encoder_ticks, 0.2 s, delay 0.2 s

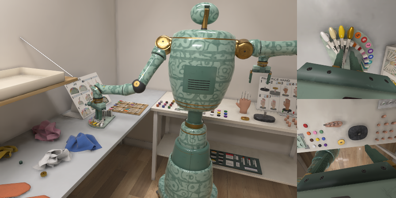R joints 13 95 -23 121 115 -91 57, 319 -439 292, 0 0 -100, 0 -100 0, 110. L joints -28 19 85 68 64 -102 96, -110 657 43, 0 1 -100, 46 89 1, 20. Torso joints 446. Base. Camera -1342 18 654, 92 21 -32, 23 -97 2
2194,3132,1790,3427,3356,1010,2697,110,1730,2260,3017,2827,2777,890,3144,20,446,0,0,2048

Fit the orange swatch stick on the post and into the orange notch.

2194,3133,1789,3426,3356,1011,2696,110,1716,2241,3035,2916,2830,801,3198,20,446,0,0,2048
